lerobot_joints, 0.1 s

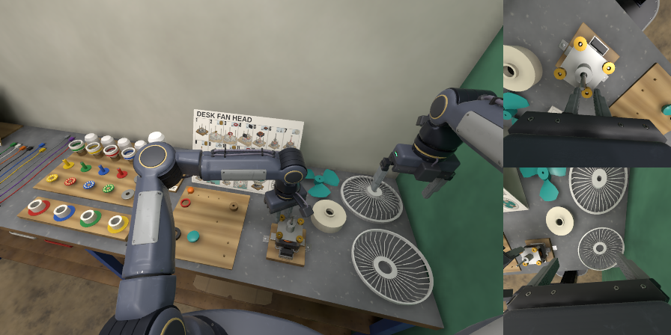R joints -18 17 -20 83 -14 80 1, 465 -281 283, 0 0 -100, -1 -100 0, 110. L joints 11 68 69 95 -73 89 -70, 441 -4 112, 0 0 -100, -54 84 0, 25. Torso joints 515. Base. Camera 53 15 711, 69 14 -71, 19 -98 0
{"right_j1.pos": -17.8, "right_j2.pos": 17.1, "right_j3.pos": -20.5, "right_j4.pos": 83.2, "right_j5.pos": -14.4, "right_j6.pos": 80.3, "right_j7.pos": 1.1, "right_grip.pos": 100, "left_j1.pos": 10.8, "left_j2.pos": 68.1, "left_j3.pos": 69.4, "left_j4.pos": 94.9, "left_j5.pos": -73.3, "left_j6.pos": 88.6, "left_j7.pos": -70.5, "left_grip.pos": 22, "t1.pos": 514.9, "forward.pos": 0.0, "left.pos": 0.0, "turn_left.pos": 0.0}

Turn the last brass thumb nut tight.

{"right_j1.pos": -17.8, "right_j2.pos": 17.1, "right_j3.pos": -20.5, "right_j4.pos": 83.2, "right_j5.pos": -14.4, "right_j6.pos": 80.2, "right_j7.pos": 1.1, "right_grip.pos": 100, "left_j1.pos": 9.9, "left_j2.pos": 66.2, "left_j3.pos": 66.9, "left_j4.pos": 94.8, "left_j5.pos": -71.2, "left_j6.pos": 86.4, "left_j7.pos": -42.7, "left_grip.pos": 22, "t1.pos": 515.5, "forward.pos": 0.0, "left.pos": 0.0, "turn_left.pos": 0.0}
